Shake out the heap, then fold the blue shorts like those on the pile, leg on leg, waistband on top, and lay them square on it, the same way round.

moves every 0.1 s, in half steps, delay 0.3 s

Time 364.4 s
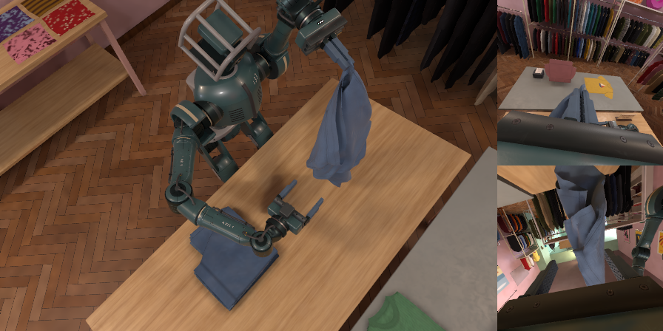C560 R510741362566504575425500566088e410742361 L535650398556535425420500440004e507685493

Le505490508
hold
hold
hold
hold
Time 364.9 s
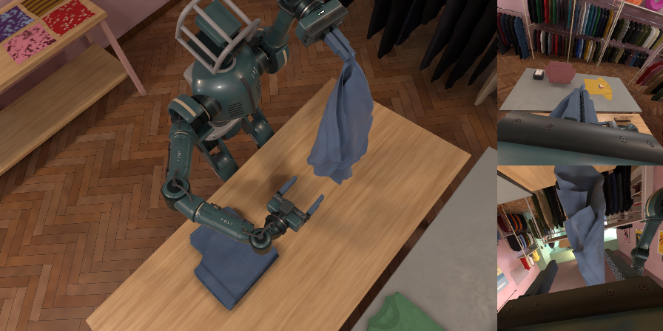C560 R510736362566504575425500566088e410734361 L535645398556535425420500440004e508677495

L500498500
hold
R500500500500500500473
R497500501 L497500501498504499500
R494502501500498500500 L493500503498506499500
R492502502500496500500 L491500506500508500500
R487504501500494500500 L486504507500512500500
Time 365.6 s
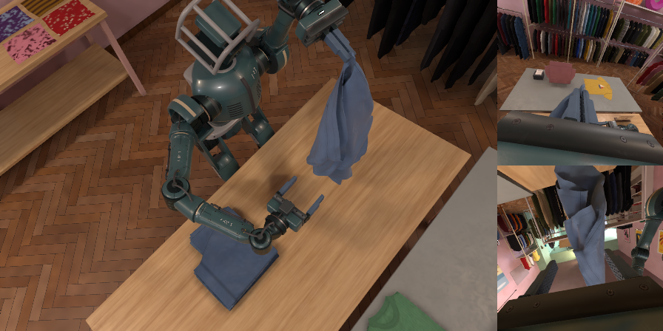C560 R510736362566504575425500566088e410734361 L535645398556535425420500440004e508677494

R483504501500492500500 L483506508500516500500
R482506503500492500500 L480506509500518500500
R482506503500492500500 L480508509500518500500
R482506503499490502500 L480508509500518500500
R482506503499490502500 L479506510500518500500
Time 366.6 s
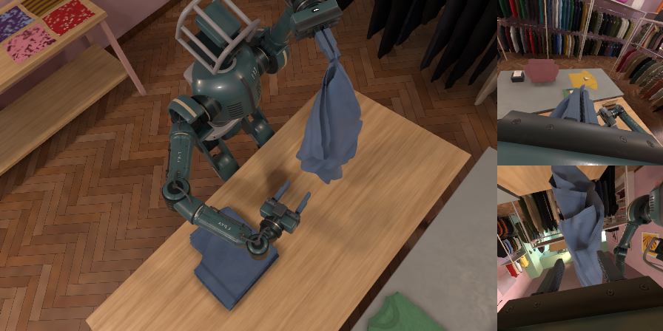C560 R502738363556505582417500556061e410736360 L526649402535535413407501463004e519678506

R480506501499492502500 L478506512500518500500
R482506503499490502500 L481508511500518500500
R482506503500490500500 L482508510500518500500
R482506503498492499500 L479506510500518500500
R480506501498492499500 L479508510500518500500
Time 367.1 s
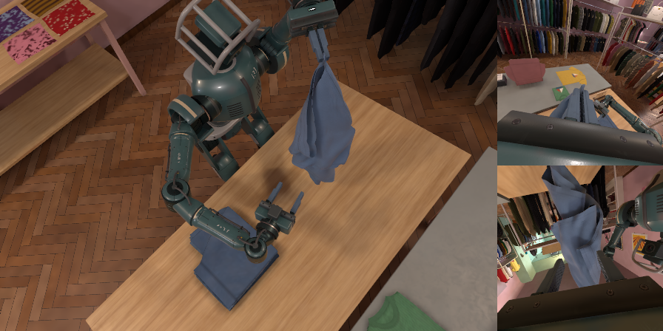C560 R497740363549505587413500549061e409737360 L520651404519534408402500480004e526681511

R480506501500492500500 L479506510499518502500
R483506501499492502500 L481506511500518500500
R480506501499490502500 L481508511498518499500
R482506503500490500500 L478508512498518499500
R482506503500492500500e500498500 L478508512500518500500
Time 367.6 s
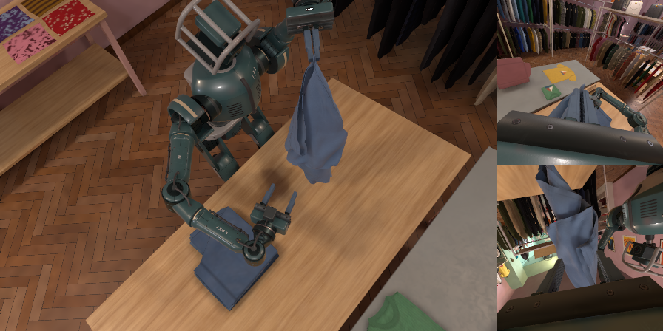C560 R492742364542506590409501542061e409738360 L515653407503534406400500497004e531684513

R483506501500492500500e500494500 L482506510500518500500e511508505
R484504502500492500500 L485504509499516502500e508508505
R489504502 L487502509499510502500e509508501
R492502502500496500500 L491504506500508500500
hold
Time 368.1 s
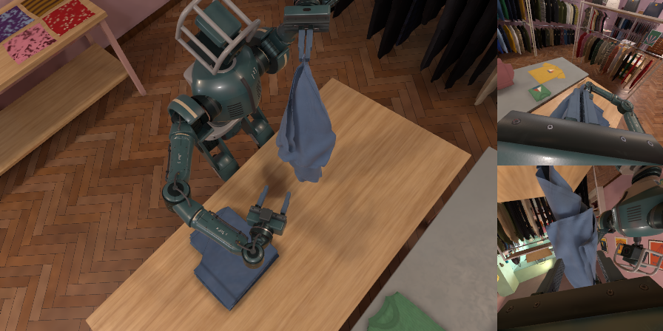C560 R487744364535506594406500535061e409738360 L510656410487534407401501514004e536687514

R498502499
hold
R500500500
hold
hold
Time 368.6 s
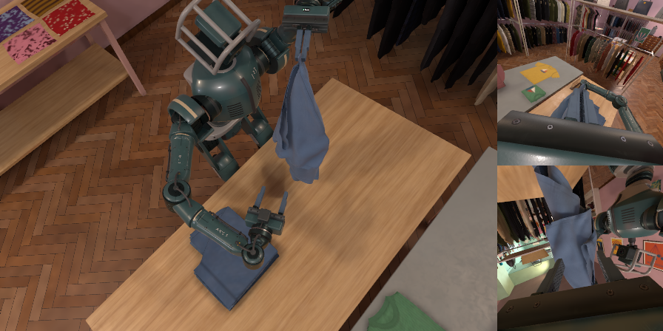C560 R485745364531506595405500531061e410738360 L508657411481534408402500520004e537689514

hold
hold
hold
hold
hold
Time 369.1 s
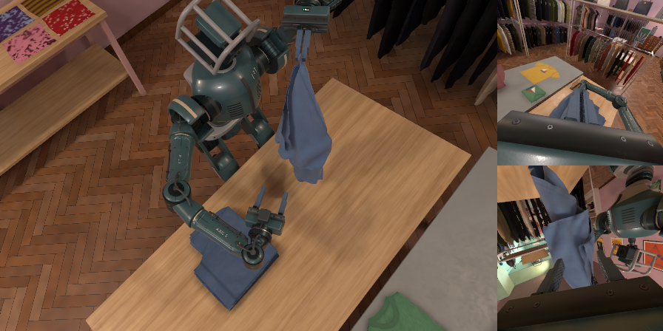C560 R485745364531506595405500532061e410738360 L508657411481534408402500520004e537689514

hold
hold
hold
hold
hold
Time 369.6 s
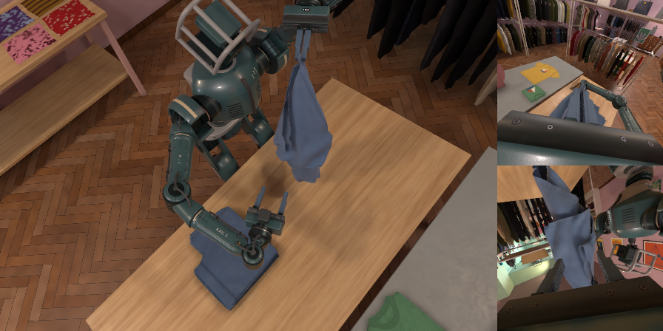C560 R485745364531506595405500532061e410738360 L508657411481534408402500520004e537689514

hold
hold
hold
hold
hold
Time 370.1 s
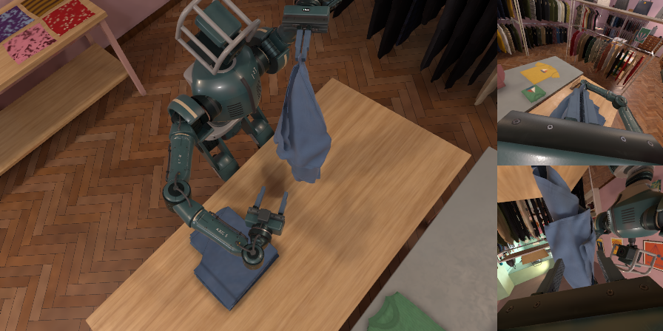C560 R485745364531506595405500532061e410738360 L508657411481534408402500520004e537689514

hold
hold
hold
hold
hold
hold
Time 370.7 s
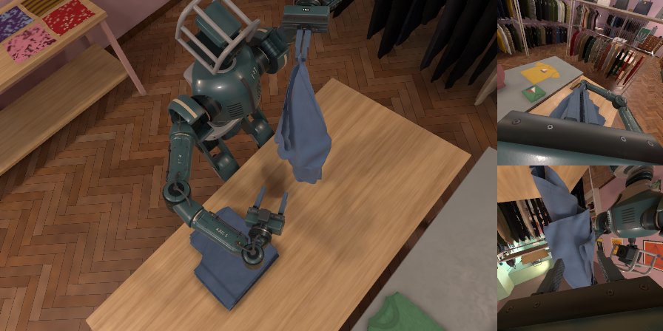C560 R485745364531506595405500532061e410738360 L508657411481534408402500520004e537689514

hold
hold
hold
hold
hold
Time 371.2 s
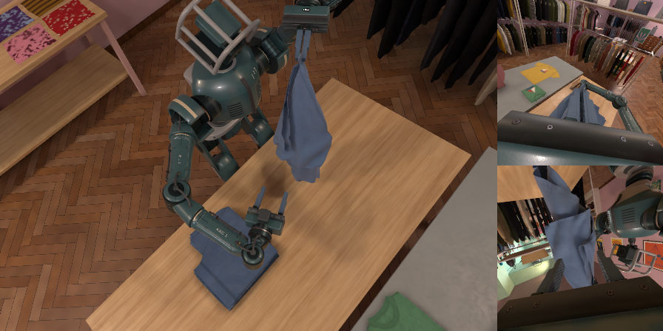C560 R485745364531506595405500532061e410738360 L508657411481534408402500520004e537689514

hold
hold
hold
hold
hold
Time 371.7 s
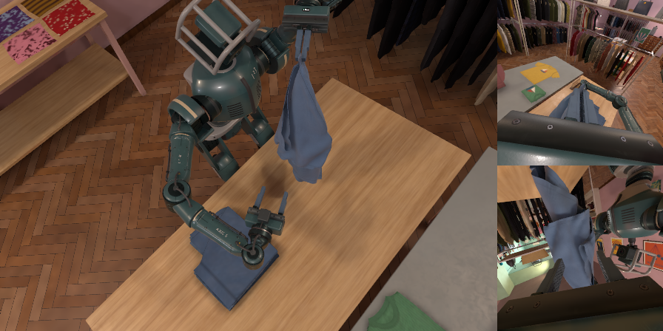C560 R485745364531506595405500532061e410738360 L508657411481534408402500520004e537689514

hold
hold
hold
hold
hold
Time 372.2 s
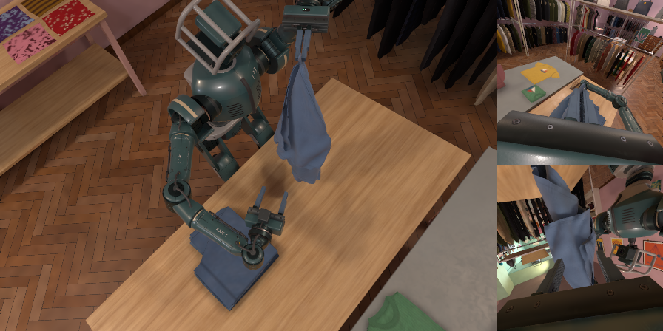C560 R485745364531506595405500532061e410738360 L508657411481534408402500520004e537689514

hold
hold
hold
hold
hold
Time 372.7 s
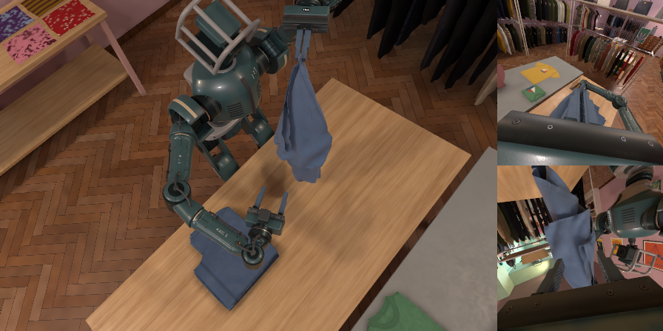C560 R485745364531506595405500532061e410738360 L508657411481534408402500520004e537689514

hold
hold
hold
hold
hold
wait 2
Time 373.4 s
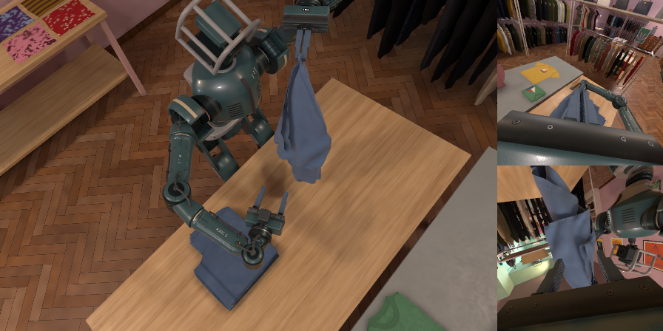C560 R485745364531506595405500532061e410738360 L508657411481534408402500520004e537689514

hold
hold
hold
hold
hold
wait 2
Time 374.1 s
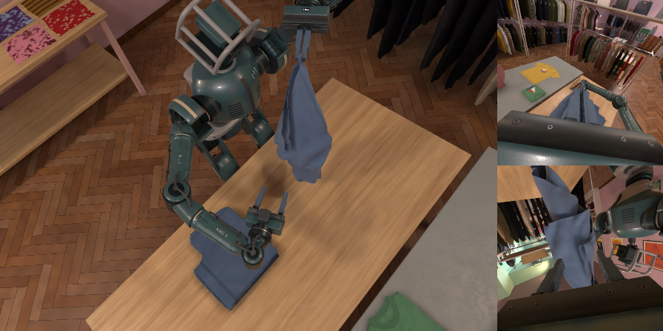C560 R485745364531506595405500532061e410738360 L508657411481534408402500520004e537689514

hold
hold
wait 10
R503498507499498502489
R506496513499496502500
R510494518498492499500
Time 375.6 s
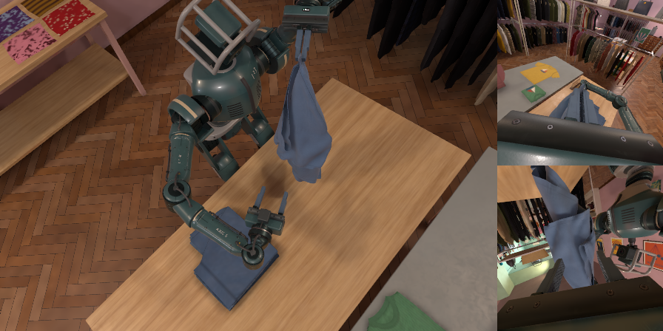C560 R485745364531506595405500532061e410738360 L508657411481534408402500520004e537689514

R511492524498490499500
R514490530497488501500
R516490534497488501500
R516490534499486502500
R517488532499486502500
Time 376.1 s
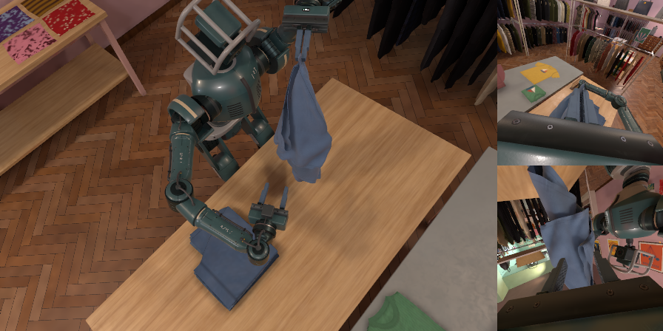C560 R487743368526508596404500526050e412737360 L508657411481534408402500520004e537689514

R515490529497488501500
R513492525497490501500
R509494520498492499500
R506494513500494500500
R503496507
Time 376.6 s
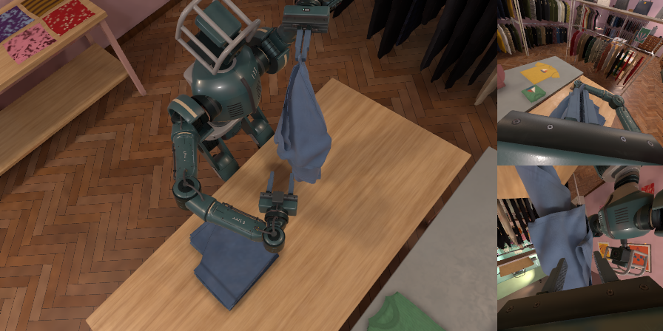C560 R491740377514510599401500514050e419735361 L508657411481534408402500520004e537689514

R501500503500500500500e502492501
R500500500
hold
hold
R501500506
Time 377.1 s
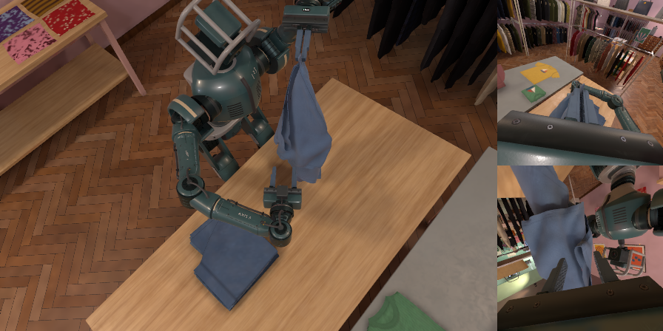C560 R493739380509511599400500510050e422734362 L508657411481534408402500520004e537689514

R504498512500498500500
R504496519501496498500
R505494525503494499500
R507494530503492499500
R506496535502492501500
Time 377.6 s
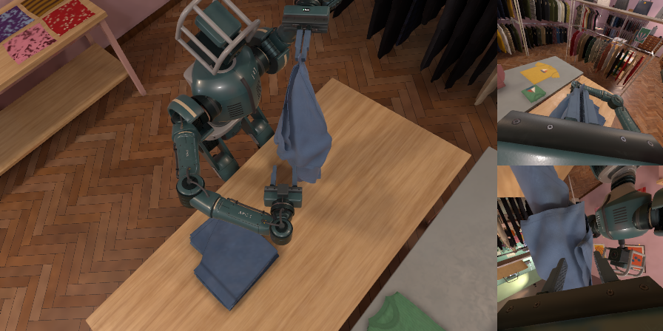C560 R493739382508511599400500509050e422734362 L508657411481534408402500520004e537689514

R504498534502492501500
R502496534503492499500
R499498535503492499500
R499500535503492499500
R497500534503492499500
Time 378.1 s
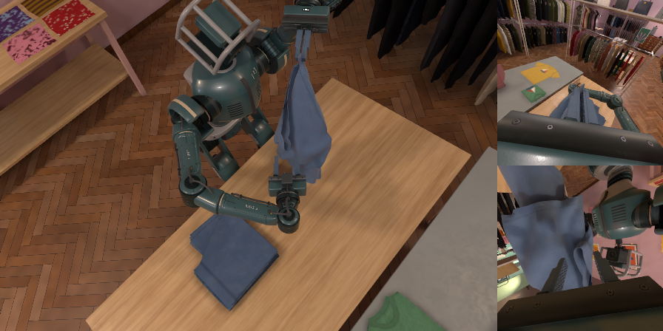C560 R495738391501508600400500501050e424734362 L508657411481534408402500520004e537689514

R494500532503492499500e502494501
R493502529502492501500
R493504526502492501500
R494504520500494500500
R496502514501496498500
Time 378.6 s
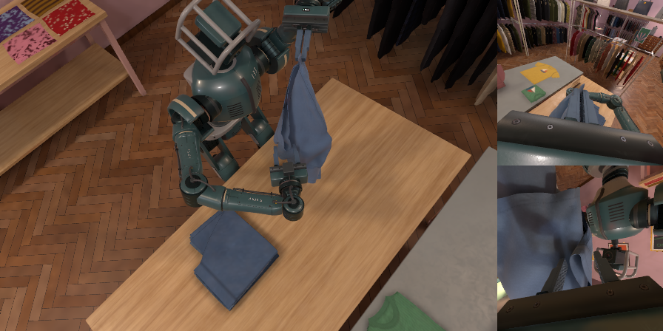C560 R494738400493506600400500493050e425733363 L508657411481534408402500520004e537689514

hold
R499500502
hold
hold
hold
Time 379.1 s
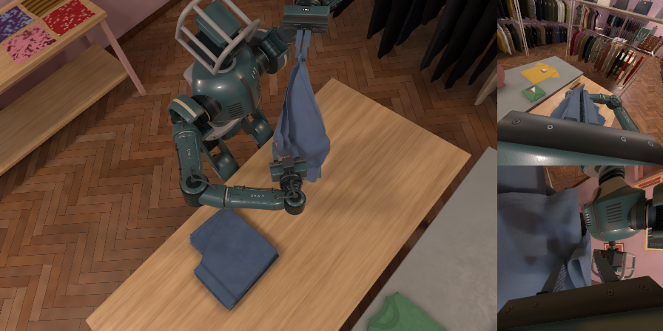C560 R493738405489505599401501489050e425734363 L508657411481534408402500520004e537689514

hold
hold
hold
hold
hold
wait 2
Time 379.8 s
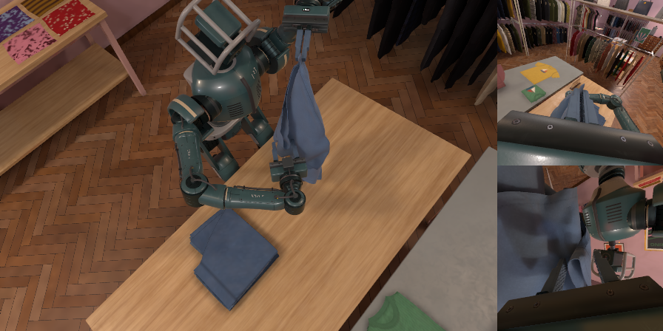C560 R493738404489505599401501489050e425734363 L508657411481534408402500520004e537689514

hold
hold
hold
hold
hold
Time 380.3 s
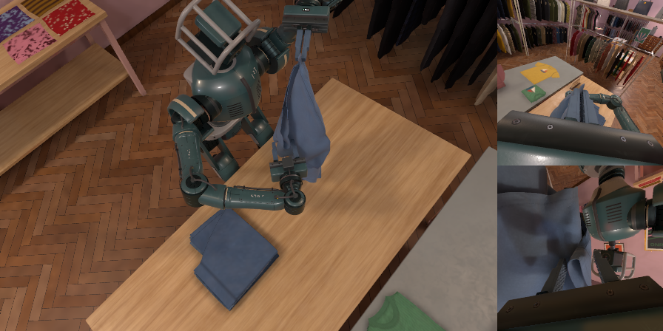C560 R493738404489505599401501489050e425734363 L508657411481534408402500520004e537689514

hold
hold
hold
hold
hold
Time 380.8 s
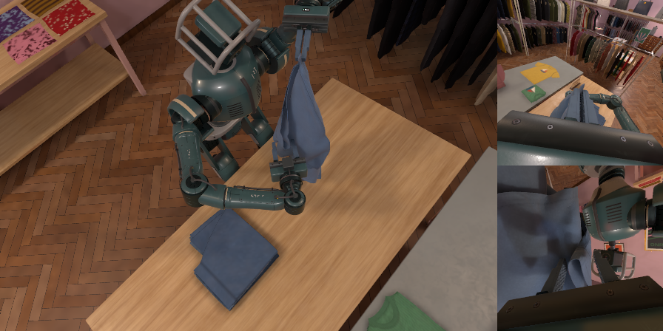C560 R493738404489505599401501489050e425734363 L508657411481534408402500520004e537689514

hold
R500500500500500500483
hold
hold
hold
R500500500500500500484
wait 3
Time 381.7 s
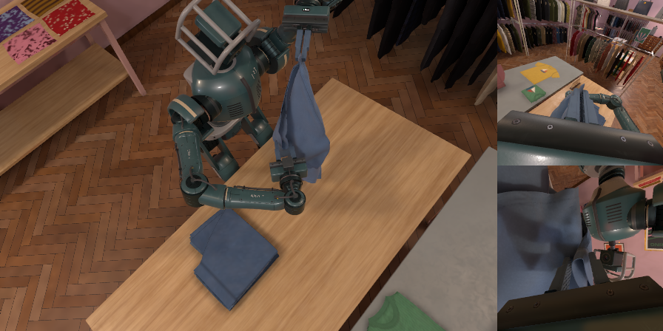C560 R493738404489505599401501489033e425734363 L508657411481534408402500520004e537689514

R499500502500500500497
R499500502500500500492
hold
R500500500500500500508
hold
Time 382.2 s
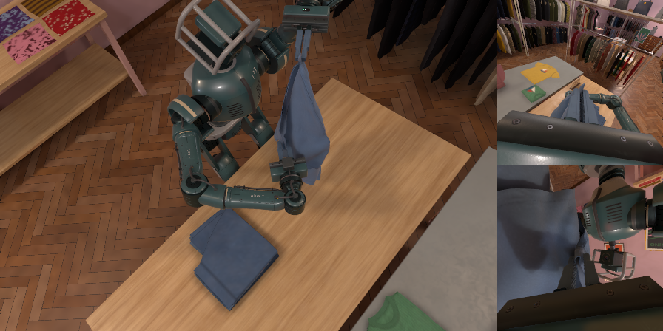C560 R493739405489505599401500489014e425734363 L508657411481534408402500520004e537689514

hold
R500500500500500500492
R500500500500500500492
R500500500500500500495
hold
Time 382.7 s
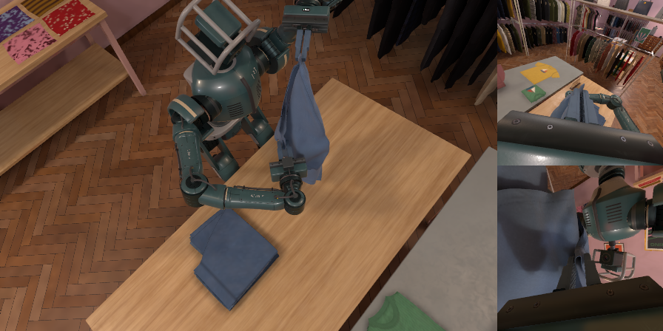C560 R493739405489505599401500489016e425734363 L508657411481534408402500520004e537689514

hold
hold
hold
hold
hold
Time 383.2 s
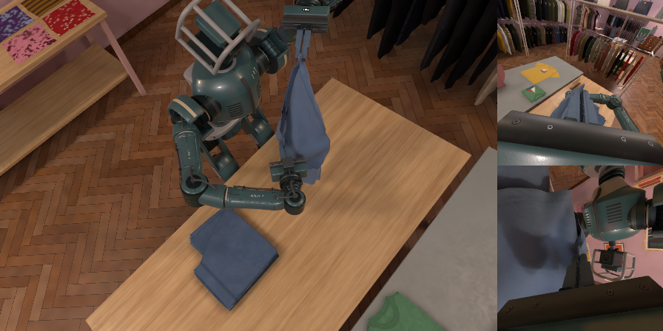C560 R493739405489505599401500489004e425734363 L508657411481534408402500520004e537689514

hold
hold
hold
hold
hold
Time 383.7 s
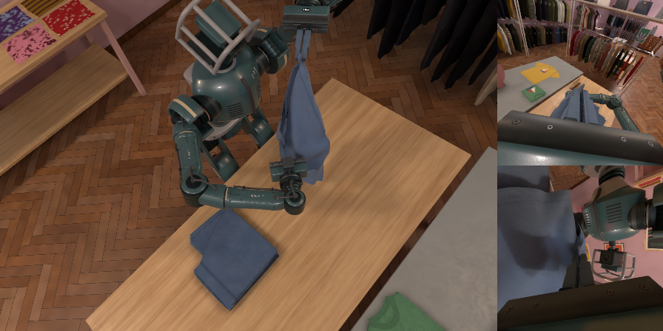C560 R493739405489505599401500489004e425734363 L508657411481534408402500520004e537689514

hold
hold
hold
hold
hold
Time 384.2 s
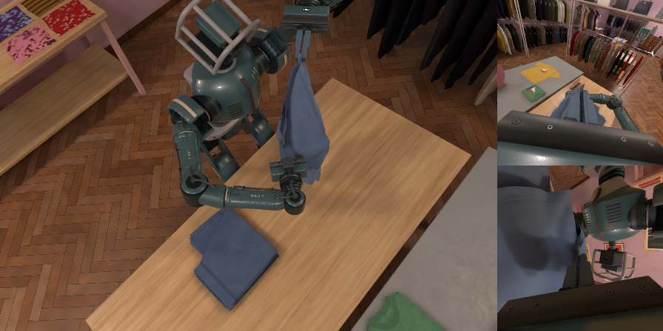C560 R493739405489505599401500489004e425734363 L508657411481534408402500520004e537689514

hold
hold
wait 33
R498500499497504501500 L502498501499498502500
R499500497496510502500 L503500499501498503500
R499500497494518501500 L506500499501496506500
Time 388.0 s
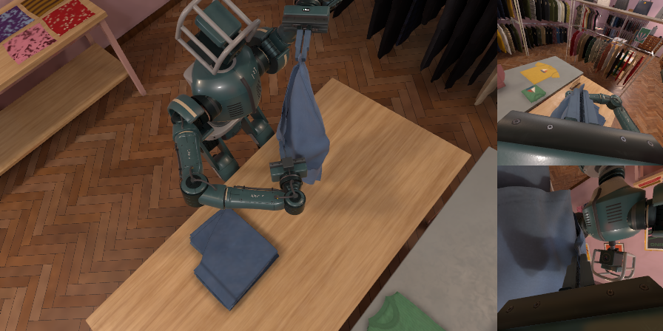C560 R493739405489505599401500489004e425734363 L508657411481534408402500520004e537689514

R498500496492524502500 L510500499502494508500
R496498495491528503500 L512500500503492509500
R497498493489530502500e439482499 L514502500503490509500
R497498493489532502500 L516504498503490509500
R497496493489534502500 L517506499504490512500
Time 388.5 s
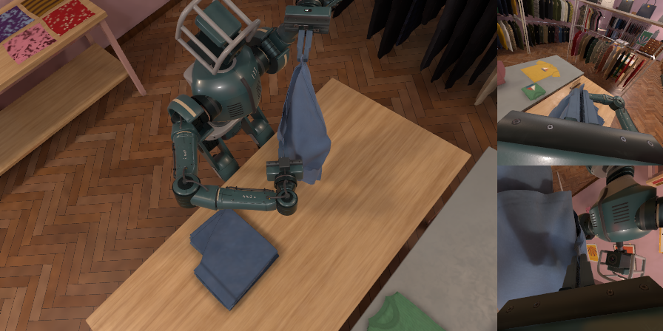C560 R493739404502509600400499502004e418732362 L509657411483534408401496517004e537689514

R498496492489534502500 L517506499504492512500
R498494492489532502500 L520506499502492511500
R497492493489532502500 L521508497504490512500
R497492493489532502500 L520510499504490512500
R498492492489532502500e445490515 L520508499502490511500
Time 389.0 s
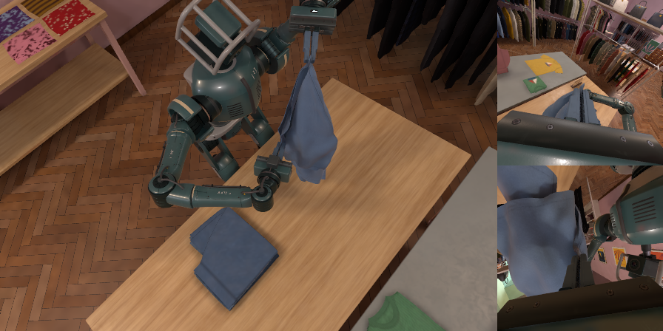C560 R492738402532520593406498533004e400729362 L514658411488537408401485507004e537689515

R498492492489534502500e449488517 L523508498502490511500
R498492492489534502500 L523508498505490510500
R498490492488532504500 L523508498504490512500
R497488493486530503500 L523510498503488514500
R497488493483530504500 L526510500504486517500
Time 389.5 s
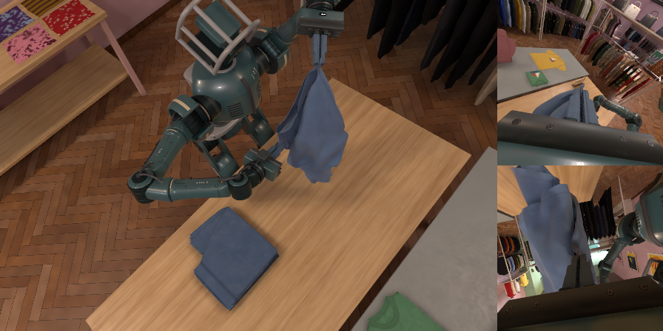C560 R491736400558530576421501561004e385727366 L520661410492539408403474498004e538689516

R495486492481528504500 L527512498503486518500
R494484491479528503500 L528514497503486521500
R494480491479528503500 L531516496503486521500
R494476494481528504500e484482514 L533516497504484519500
R493476496481528504500e491484511 L533518497504484519500
